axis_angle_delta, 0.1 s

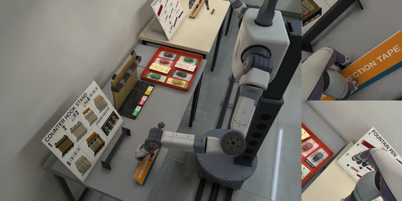R 348 -519 357, 0 0 -100, 100 0 0, 96, tips 15 -12 123, 21 106 124, 4 106 125, -13 107 122, -28 104 102. L 491 479 30, -30 6 -95, -93 18 31, 2, tips 15 -39 121, 23 -55 123, 6 -56 122, -10 -41 61, -21 -40 55. Base. Camera 343 1162 1182, 14 -68 -72, -98 -19 0

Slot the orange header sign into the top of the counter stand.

right position: 0.0 0.0 0.0
left position: 0.2 0.0 0.3; rotation: 0.21 0.98 -0.01 3.7; gripper: 0.0; thumb: 0.1 -0.9 -0.2; index: -0.1 0.4 -0.1; middle: 0.0 0.5 -0.1; ring: 0.0 0.0 0.0; little: 0.0 0.0 0.0
base: 0.0 0.0 0.0
